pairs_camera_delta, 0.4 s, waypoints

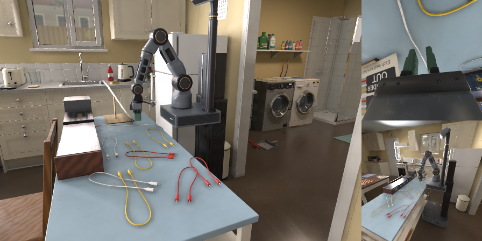R -273 -14 1457, -1 96 28, 13 28 -95, 22. Base. Camera 472, 1 -96 -28

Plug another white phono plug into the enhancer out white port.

position x=+0 y=+0 z=+0 | base forward=-57 left=+0 turn_left=+0.0
